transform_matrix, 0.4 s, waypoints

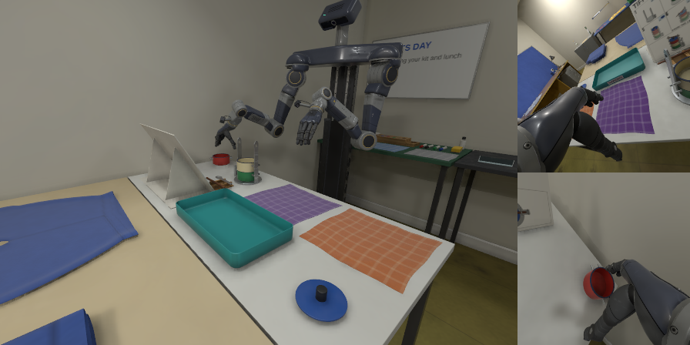R 353 -501 119, -10 1 -99, -7 -100 0, 96, tips 16 -20 118, 21 113 121, 4 114 121, -13 115 117, -28 111 98. L 411 -23 203, 17 0 -98, -98 0 -17, 96, tips 15 12 123, 21 -106 124, 4 -106 125, -13 -107 122, -28 -104 102. Base. Camera 1372 329 399, -81 -49 -32, -52 86 0
right matrix: 0.992 -0.073 -0.100 0.353 -0.072 -0.997 0.009 -0.501 -0.101 -0.002 -0.995 0.119; gripper: 0.096; thumb: 0.016 -0.020 0.118; index: 0.021 0.113 0.121; middle: 0.004 0.114 0.121; ring: -0.013 0.115 0.117; little: -0.028 0.111 0.098
left matrix: 0.001 -0.985 0.174 0.411 -1.000 -0.001 -0.003 -0.023 0.003 -0.174 -0.985 0.203; gripper: 0.096; thumb: 0.015 0.012 0.123; index: 0.021 -0.106 0.124; middle: 0.004 -0.106 0.125; ring: -0.013 -0.107 0.122; little: -0.028 -0.104 0.102
base: 0.000 0.000 0.000

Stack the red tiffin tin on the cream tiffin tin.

right matrix: 0.854 -0.512 -0.093 0.320 -0.509 -0.859 0.057 -0.568 -0.110 -0.002 -0.994 0.086; index: 0.021 0.117 0.119; middle: 0.004 0.113 0.121; little: -0.028 0.111 0.097
